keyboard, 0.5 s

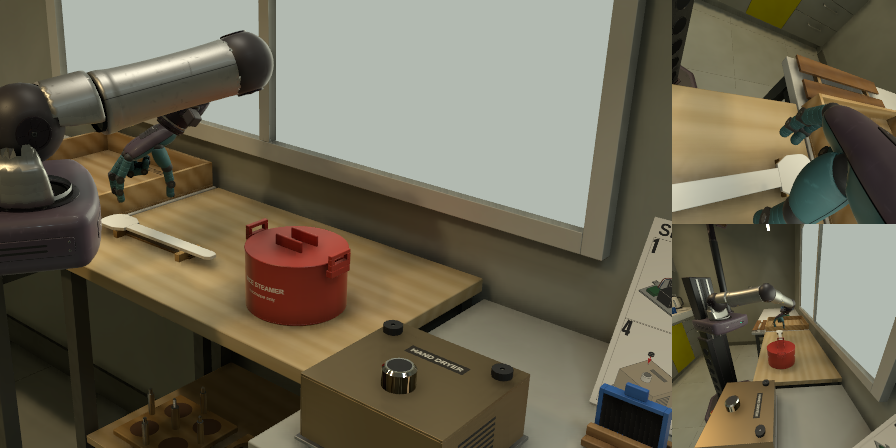R -358 629 1720, 0 100 -1, -96 0 -28, 80, tips 15 -1 125, 24 94 125, 6 94 125, -10 40 66, -21 39 59. Base. Camera 735, 1 37 93, 100 -2 0

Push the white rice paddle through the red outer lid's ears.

> a42 f19 w34 q21
